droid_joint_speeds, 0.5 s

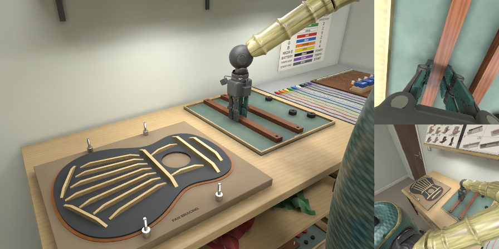R joints 137 40 28 112 -63 -56 55, 685 -286 28, 0 0 -100, -20 -98 0, 28. Torso joints 491. Base. Camera 63 554 501, 66 -60 -45, -68 -73 -2

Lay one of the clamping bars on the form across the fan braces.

[0.15, -0.03, 0.11, -0.01, 0.16, -0.19, 0.00, 1.00, 0.002, 0.000, 0.000, 0.000]
